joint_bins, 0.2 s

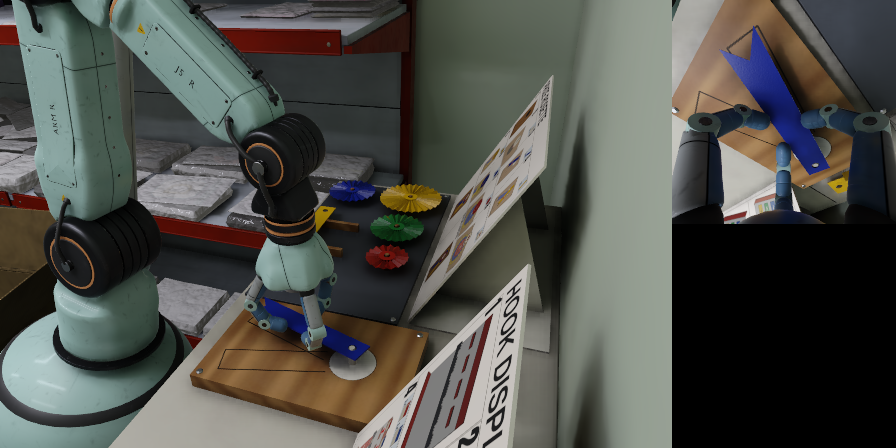R joints 24 -12 134 6 48 -22, 250 -112 36, 0 0 -100, 99 -10 0, 38, tips 0 -25 132, 25 15 133, -24 13 132. Torso joints 153. Camera 319 -653 498, -2 87 -49, 100 0 -5

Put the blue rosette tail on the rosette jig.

127 133 132 129 119 128 62 128 128 128 128 128 128 128 128 128 128
